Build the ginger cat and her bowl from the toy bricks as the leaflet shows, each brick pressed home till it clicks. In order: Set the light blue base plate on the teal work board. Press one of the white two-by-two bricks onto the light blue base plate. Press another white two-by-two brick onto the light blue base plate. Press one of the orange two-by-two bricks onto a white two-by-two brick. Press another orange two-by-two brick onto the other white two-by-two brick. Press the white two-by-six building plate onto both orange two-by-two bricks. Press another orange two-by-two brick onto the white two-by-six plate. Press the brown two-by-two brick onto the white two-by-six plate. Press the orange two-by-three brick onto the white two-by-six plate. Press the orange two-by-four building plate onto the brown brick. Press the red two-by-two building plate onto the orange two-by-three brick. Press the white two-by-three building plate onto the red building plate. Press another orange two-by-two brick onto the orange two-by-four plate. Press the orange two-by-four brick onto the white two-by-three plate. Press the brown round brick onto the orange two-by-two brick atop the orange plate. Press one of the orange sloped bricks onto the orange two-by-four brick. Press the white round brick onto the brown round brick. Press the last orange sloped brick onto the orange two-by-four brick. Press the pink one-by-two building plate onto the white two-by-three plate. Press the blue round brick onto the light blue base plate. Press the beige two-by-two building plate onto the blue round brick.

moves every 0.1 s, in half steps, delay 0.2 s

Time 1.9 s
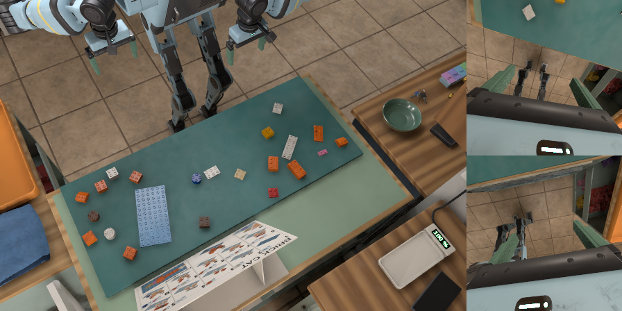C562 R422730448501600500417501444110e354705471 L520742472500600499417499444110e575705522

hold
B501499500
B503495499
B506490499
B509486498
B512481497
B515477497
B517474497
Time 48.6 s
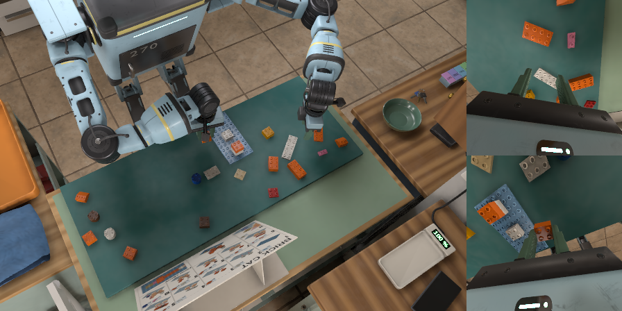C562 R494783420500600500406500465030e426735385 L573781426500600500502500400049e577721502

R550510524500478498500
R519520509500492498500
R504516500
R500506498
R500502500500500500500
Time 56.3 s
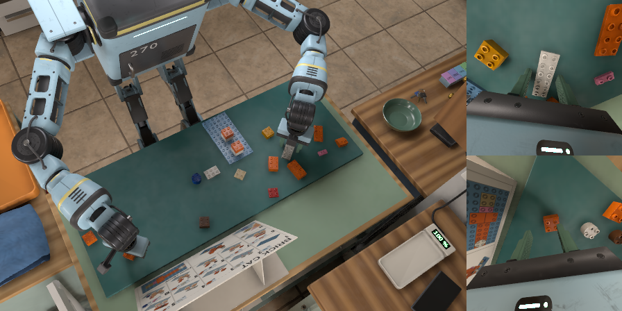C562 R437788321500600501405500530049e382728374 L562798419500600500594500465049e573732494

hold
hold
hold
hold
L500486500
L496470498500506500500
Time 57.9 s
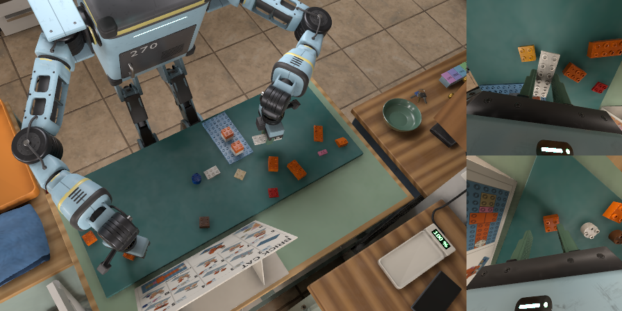C562 R437788321500600501405500530049e382728374 L535783420500600500506500400031e572726488

L438482503502576500500
L438482505502576500500
L438482505500576502500
L440484503500574502500
L448500502500564500500
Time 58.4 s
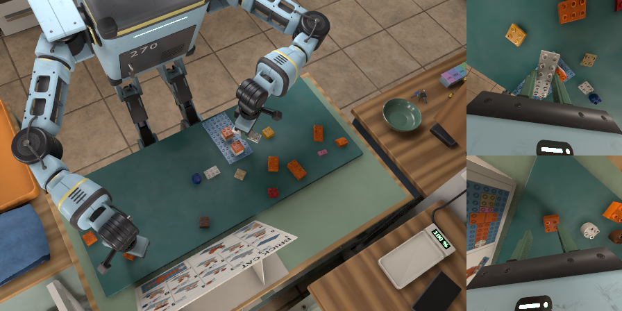C562 R437788321500600501405500530049e382728374 L518778421500600500437500423031e569723480

L460516503500550500500
L476526502500528502500
L492530501500510502500
L500520500500502500500
hold
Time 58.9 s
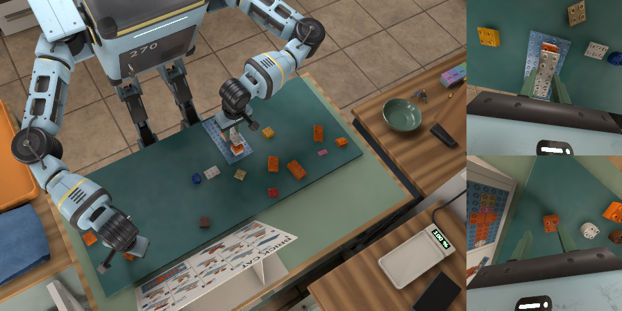C562 R437788321500600501405500530049e382728374 L510783422500600500416500446031e565725475

L500500500
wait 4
L502504498
L504510496
L502512494
L502510496
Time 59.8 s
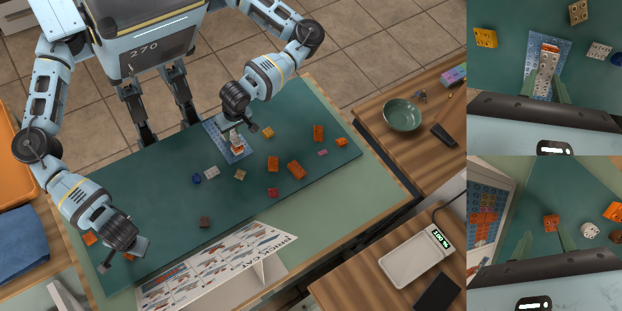C562 R437788321500600501405500530049e382728374 L511784421500600500416500446031e565726475

L502508498
L504506498
L502514498
L502522500
L502528500
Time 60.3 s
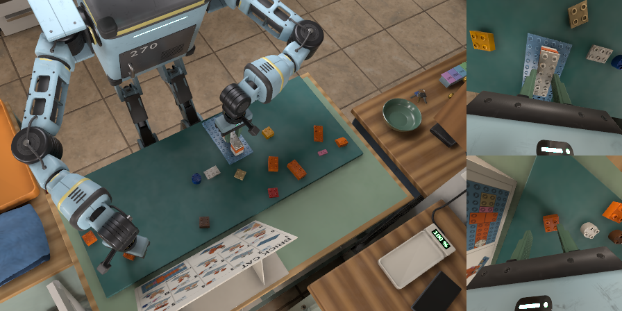C562 R437788321501600501405500530049e382728374 L511786420500600499416500446031e565727475

L500530500
hold
hold
L500526500
hold
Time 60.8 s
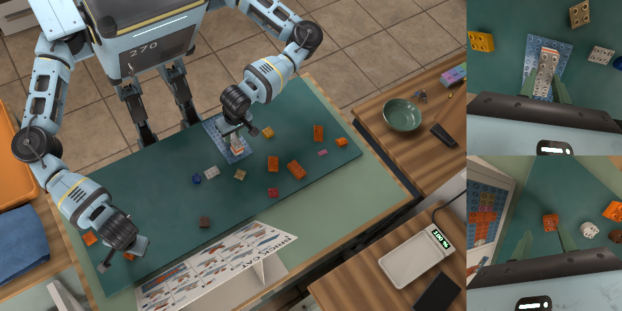C562 R437788321500600501405500530049e382728374 L511787420500600500416500446031e565727475

hold
L500514500
L500502500502500500511
L500500500
hold
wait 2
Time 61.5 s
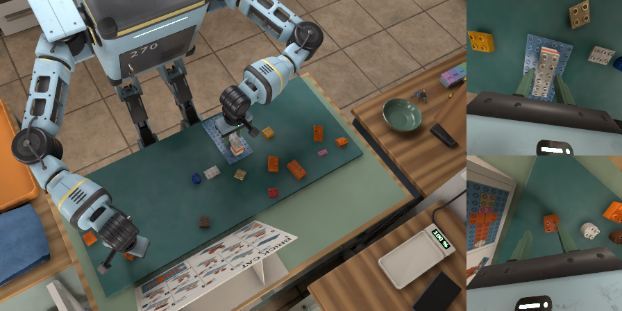C562 R437788321500600501405500530049e382728374 L511787420500600500416500446042e565727475

hold
R492504503500504502500 L502486500
R484506503500506500500 L508472501500502500507
R480516504500506500500 L534466501498508500500
R482526503500506500500 L566470503500514500500
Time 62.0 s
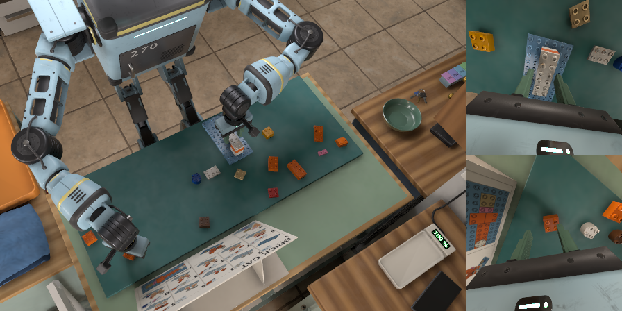C562 R436789321500600500405500532049e380728374 L512784420500600500415500447049e565725475

R490528505 L597482504500520502500
R498522502500500500469 L613498505500524502500
R500512500 L619504505500524500500
L619504505500524498500
L617502505500526500500
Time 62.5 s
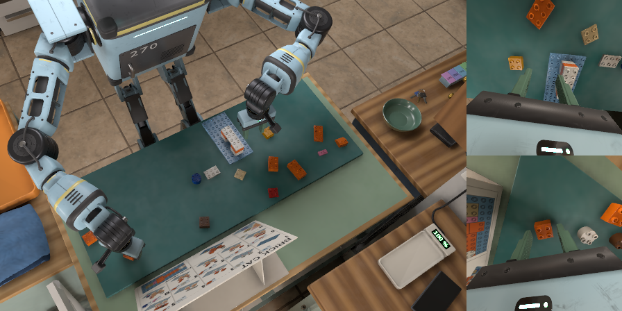C562 R433794322500600500406500534035e379730375 L538780422500600500407500464049e574721490

L617502505500526500500e515484537
L611502505500522500500
L595502505500520500500
L568502503500516498500
L540502503500508498500
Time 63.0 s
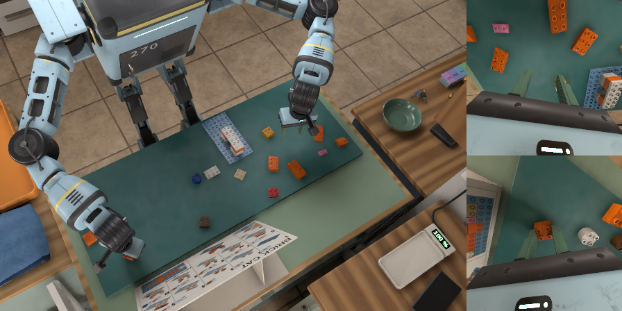C562 R433795322500600500406500534030e379730375 L568780423499600500401499485049e577718499

L518502503500504498500
hold
L500500500
hold
R500498500
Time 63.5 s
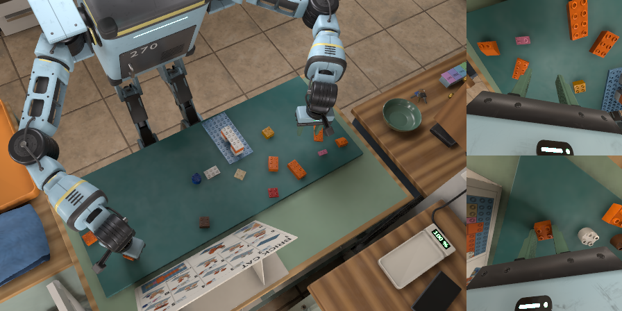C562 R433795322500600500406500534030e379730375 L574781424500600500401500490049e577718500

R502486502
R509474509500498500500
R533476538500490500500
R557482566500482500500
R573484583500476500500
R579484588500474500500
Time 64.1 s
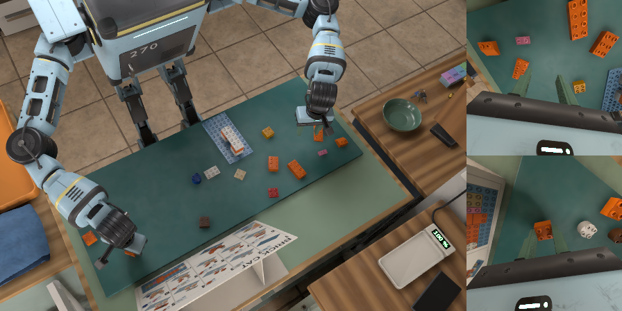C562 R439790328500600500404500529030e378729375 L574781424500600500401500490049e577718500

R581484592502474500500
R581484592502474500500
R581484592500474500500
R581484592500474500500
R581484590502474498500
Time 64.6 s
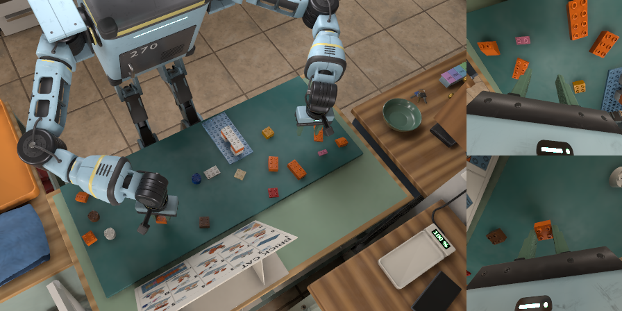C562 R463785355500600500400500502030e389730374 L574781424500600500401500490049e577718500

R581484592502474498500
R583484592500474500500
R583484592500472500500
R581484592500472500500
R579484590500474498500
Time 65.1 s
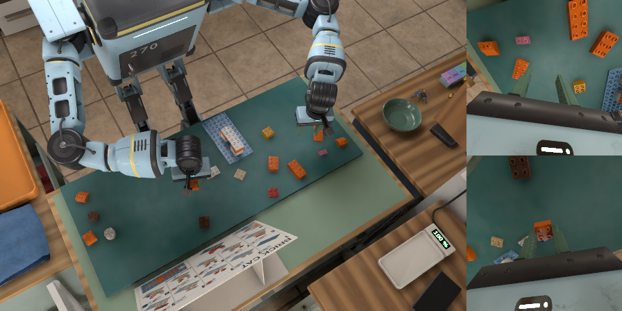C562 R484781378500600500402500479030e410730377 L574781424500600500401500490049e577718500

R581482590502474498500
R581484590502474500500
R577486586500476500500
R566492573500480498500
R540506545500488498500
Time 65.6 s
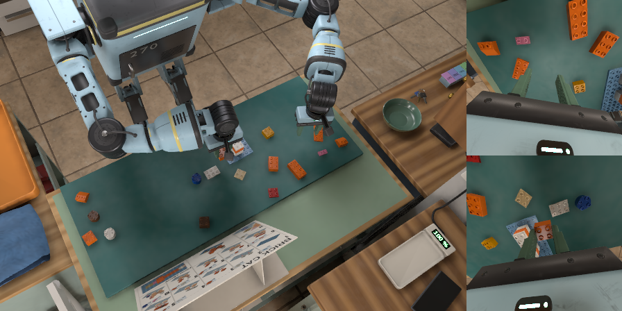C562 R507777403500600501411500455030e435728388 L574781424500600500401500490049e577718500

R516520519500494498500
R504518504
R500506500500500500500
hold
hold
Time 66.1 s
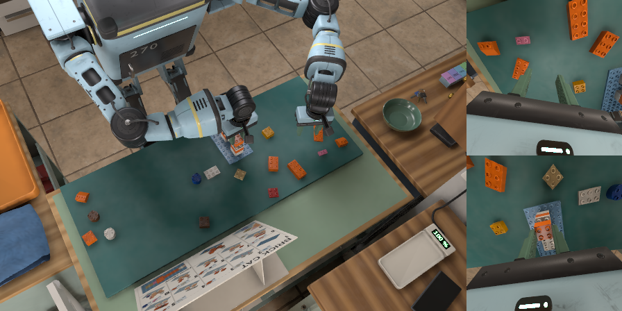C562 R514779412500600500415501448030e440728392 L574781424500600500401500490049e577718500

hold
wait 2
R502504498
R502510498502502502500
R502512498
R504510496500500500500
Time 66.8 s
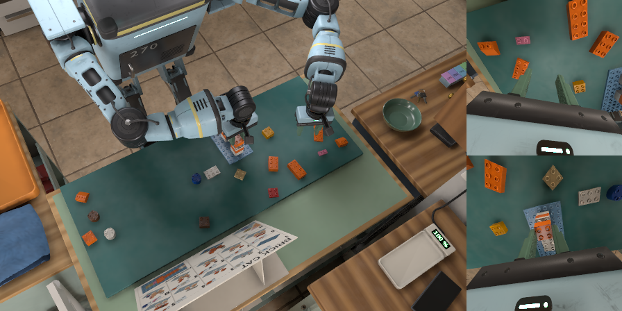C562 R514780411500600501414500449030e440729392 L574781424500600500401500490049e577718500

R504506496
R502506498
R502512498
R502518498
R500522498
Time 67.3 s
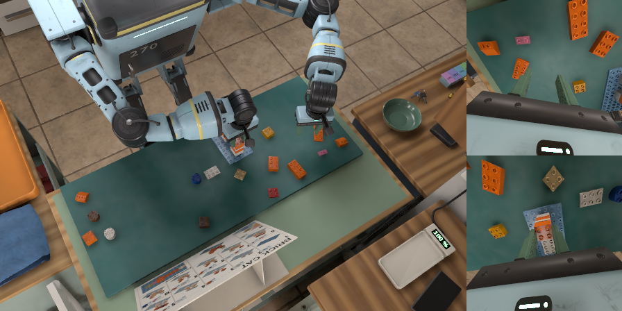C562 R515782411500600501414500448030e441729393 L574780424500600500401500490049e577718500

R500522498
R500524498
L502502498
hold
hold
hold
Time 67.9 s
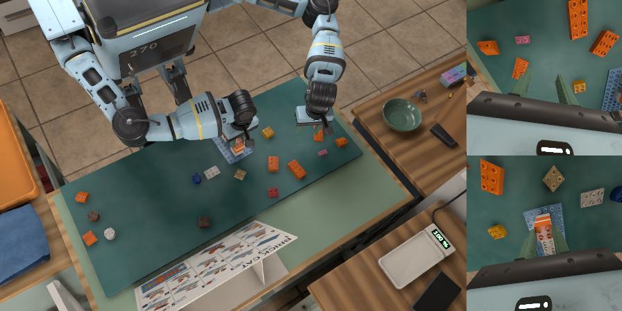C562 R515783411500600501414500448030e441730393 L574781424500600500401500490049e577718500

R500526498
R502526498500500502500
hold
R500524498
R500514498
R500504498500500500511
R500500498
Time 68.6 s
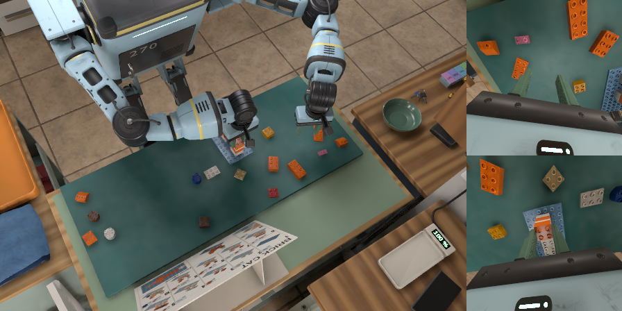C562 R515783411499600501414499448030e441730393 L574781424500600500401500490049e577718500

hold
hold
hold
hold
R500490500
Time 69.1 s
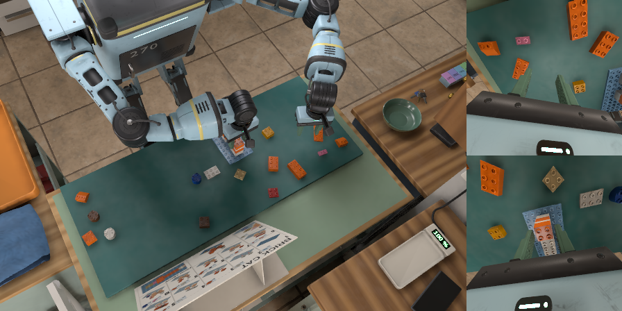C562 R515783411499600501414500448041e441729393 L574781424500600500401500490049e577718500

R500474496500502500508
R492460477500504500500
R480456455500508500500
R470482428500516500500
R463510407500520500500
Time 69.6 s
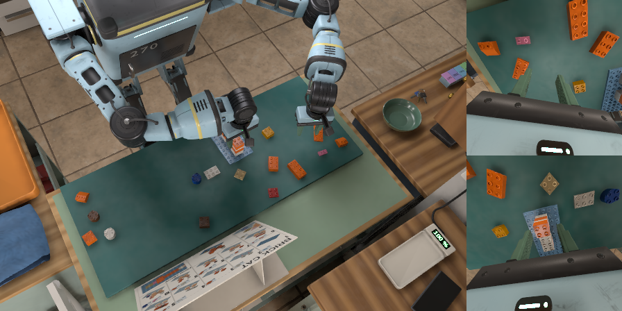C562 R513775406499600501413500451049e438725390 L574781424500600500401500490049e577718500

R460526399500520500500
R460528399500522500500
R460530399500522500500
R460530399500520500500
R460530397498522500500
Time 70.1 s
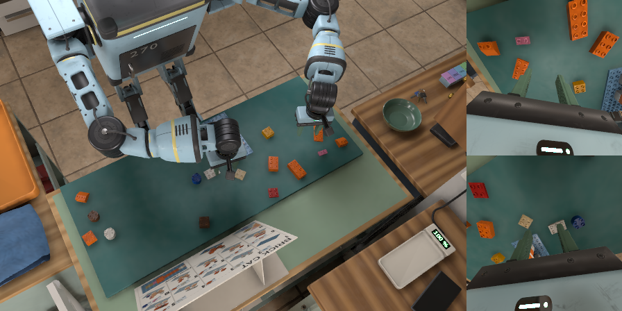C562 R502780378500600501405500470049e426727382 L574781424500600500401500490049e577718500

R460528399498522500500
R463526409500518500500
R468522422500516500500
R478516446498512500500
R487510467498508500500
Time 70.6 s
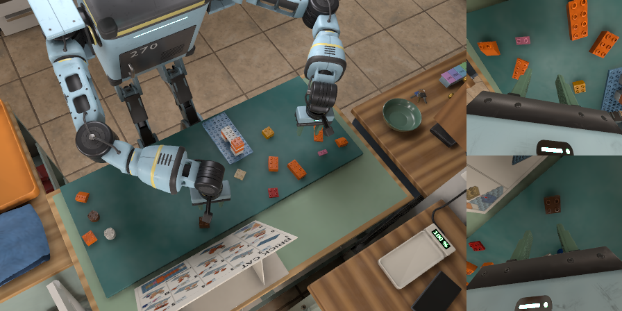C562 R491787351500600501401500489049e420728380 L574781424500600500401500490049e577718500

R495504484
hold
hold
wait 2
R498506494
R493512489500502500500
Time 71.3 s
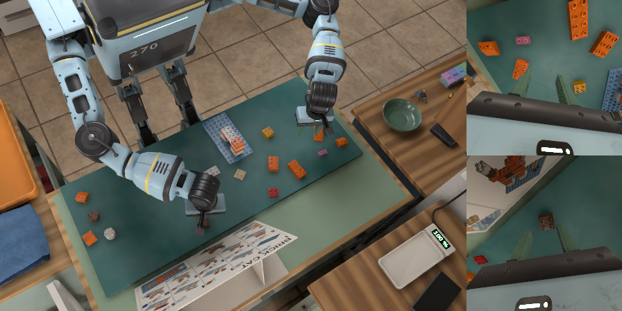C562 R490788348500600500400500492049e420728380 L574781424500600500401500490049e577718500

R493522491500504500500
R493530492
R498530496
R500522498
R500510500
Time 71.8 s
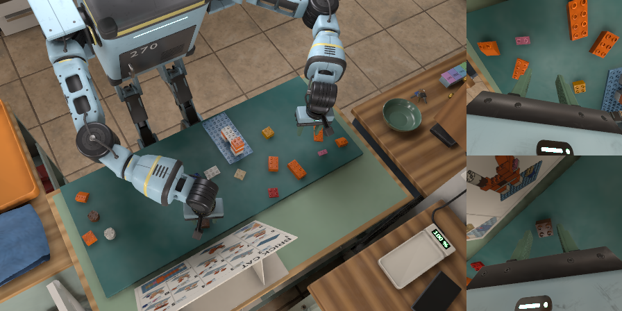C562 R488793346500600500400500493049e420730381 L574781424500600500401500490049e577718500

hold
R500500500500500500469
hold
hold
hold
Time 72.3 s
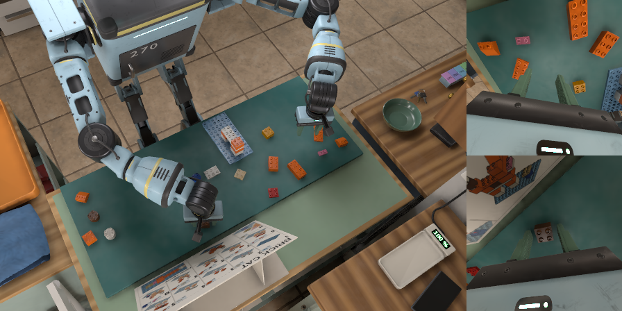C562 R488795346500600500400500493031e421731381 L574781424500600500401500490049e577718500

hold
hold
R503496514500498500500
R508488529500496500500
R514478553500490500500
R522468577500486500500
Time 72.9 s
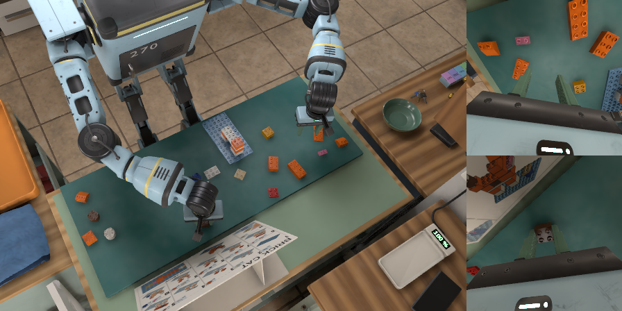C562 R489794349500600500400500492030e420731381 L574781424500600500401500490049e577718500

R527462594500482500500
R528460604502480500500
R528458606502480500500
R530458606502480500500e527496510
R530458606500480500500e535496515
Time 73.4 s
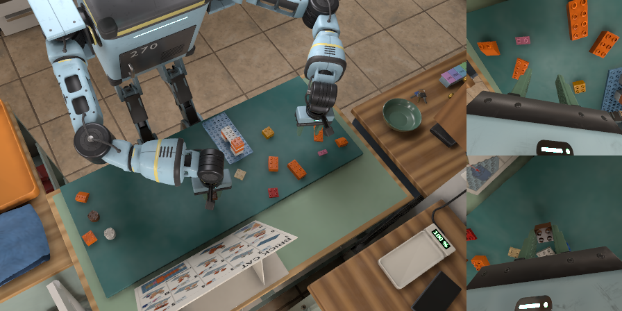C562 R496784374500600500403500475030e420729380 L574781424500600500401500490049e577718500

R530458606500480500500
R530458606502480500500
R530460606502480502500
R528470598500480500500
R525484588500484500500
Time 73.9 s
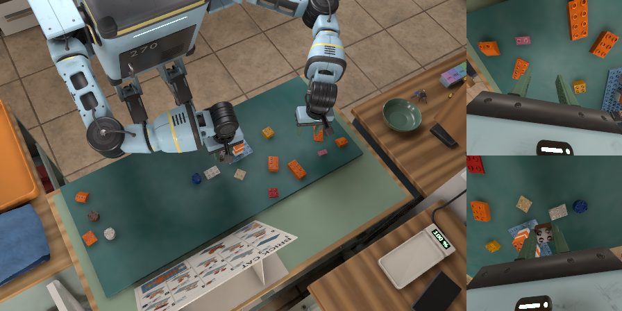C562 R505773404500600500410500457030e431726385 L574781424500600500401500490049e577718500

R517512563500488500500
R511536537502492500500
R505542516
R502534504
R500518500
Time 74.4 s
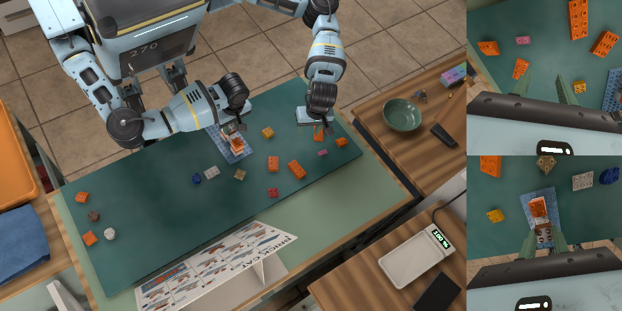C562 R509776419500600501415500448030e438728391 L574781424500600500401500490049e577718500

hold
hold
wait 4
R502502498
R506504498500502500500
R508508495
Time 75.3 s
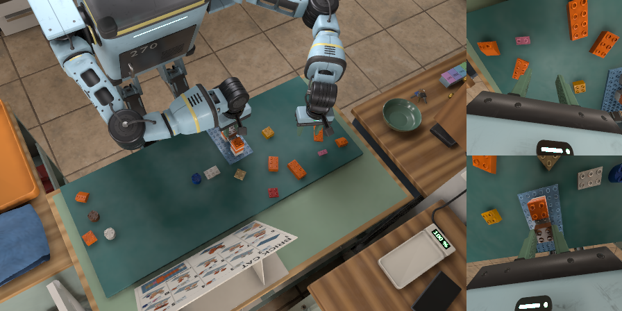C562 R510780419500600501415500448030e438729391 L574781424500600500401500490049e577718500

R508508495500502500500
R506508496
R504508496500502498500
R502508496
R502508496500500500500
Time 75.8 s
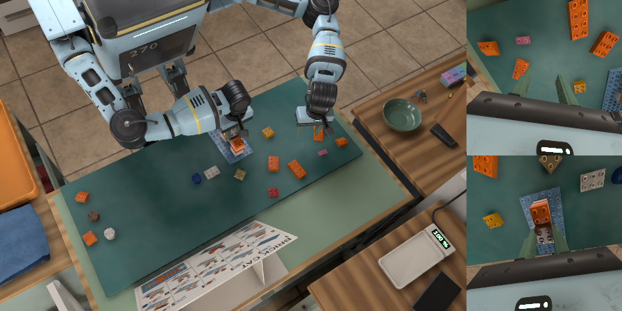C562 R511782418500600501414501450030e439730392 L574781424500600500401500490049e577718500

R502510498
R500514500
R500520500
R500526500
hold
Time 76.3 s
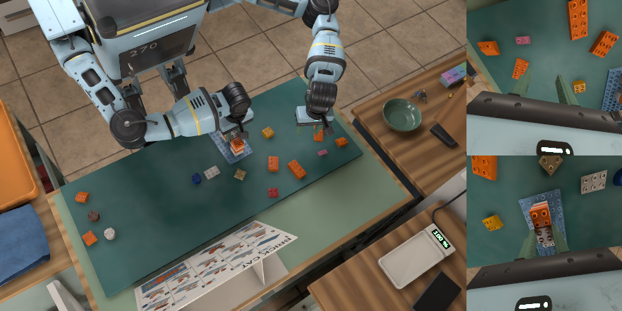C562 R511783417500600500414500450030e439730392 L574781424500600500401500490049e577718500

R500526500
hold
hold
R500512500
R500498500
R500496500
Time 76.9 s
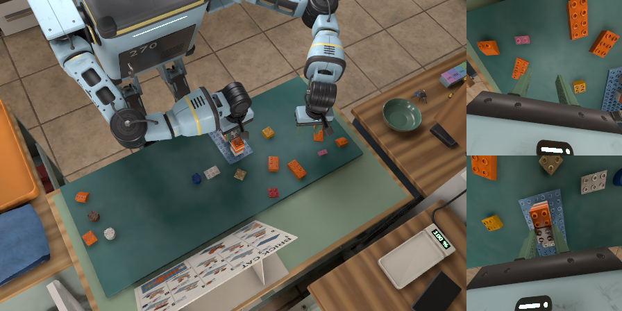C562 R511783417500600500414500450030e439730392 L574781424500600500401500490049e577718500

R498496500
R496498502
R496498504
R498502502
R500504500
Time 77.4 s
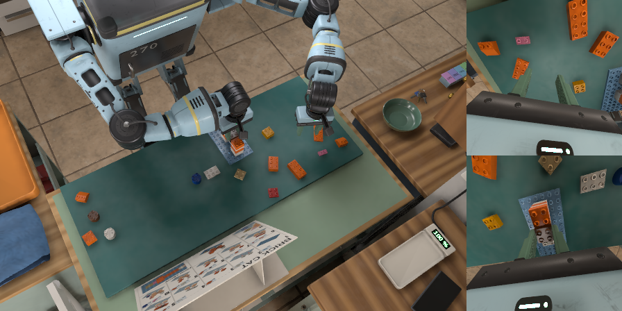C562 R511782418501600501414501450030e438730392 L574781424500600500401500490049e577718500

R500504498
R502504498
R502504498
R502506498
R502512500
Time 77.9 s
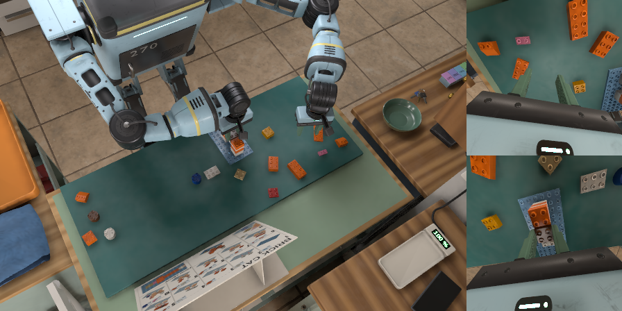C562 R511783417500600501414501450030e439731392 L574781424500600500401500490049e577718500

R500520500
R500526500
R500530500
hold
hold
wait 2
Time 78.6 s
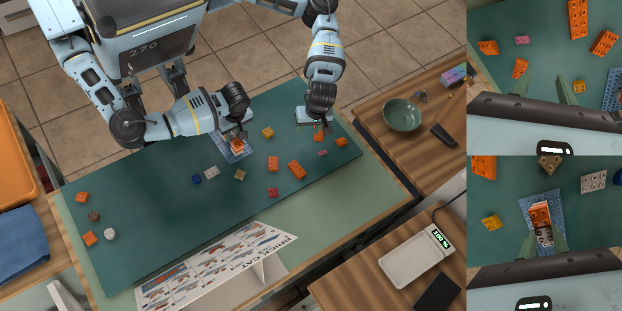C562 R511783417501600500414501450030e439730392 L574781424500600500401500490049e577718500

R500514500
R500498500
R500496500
R500496500
R498498502502498502500
R498498504504498504500
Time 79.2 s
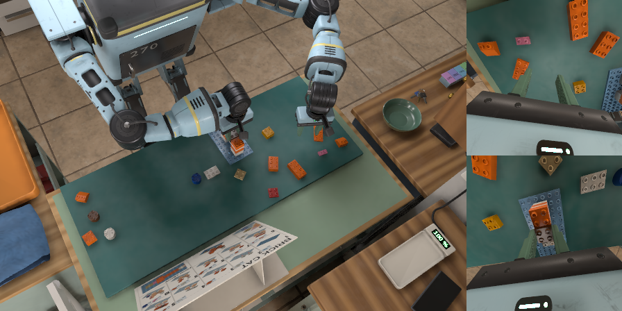C562 R511782417500600501414501450030e439730392 L574781424500600500401500490049e577718500

R500502502
R502506500502500500500
R502506498
hold
R500504498
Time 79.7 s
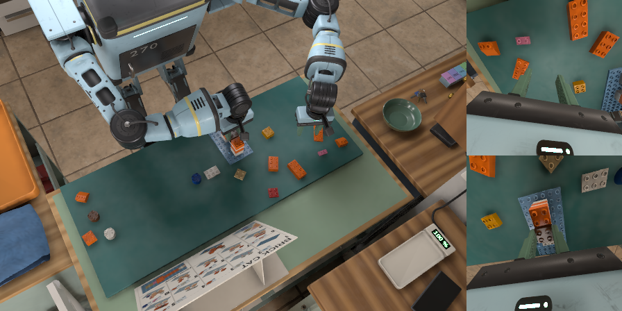C562 R511783417499600503414501449030e439731392 L574781424500600500401500490049e577718500

R502506498
R500512498
R500520500
R500526500
R500530500
hold
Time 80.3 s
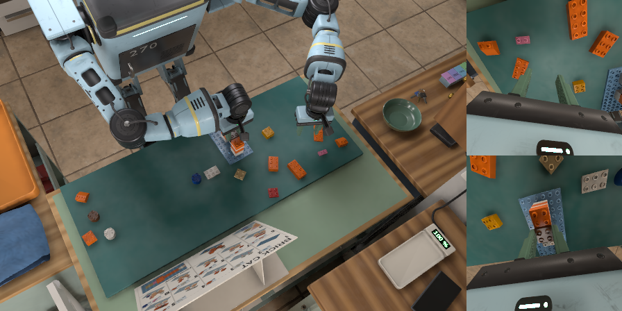C562 R511783417500600502414501449030e439730392 L574780424500600500401500490049e577718500

hold
R500530498
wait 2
R500514498
R500498498
R500496498
R500496500
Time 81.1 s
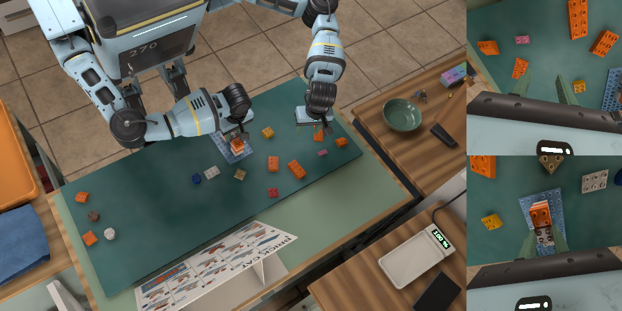C562 R511783417499600503414501449030e439730392 L574781424500600500401500490049e577718500

R498498504
R496500504500500502500
R498502502
R500504500
R502506500
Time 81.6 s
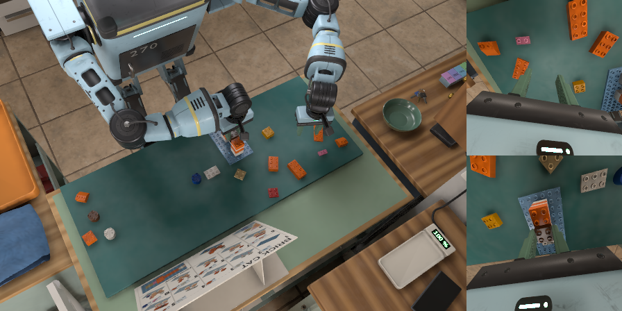C562 R511782417499600503414500449030e439730392 L574781424500600500401500490049e577718500

R502504498
R502502498
R502506498
R500512498
R500520500
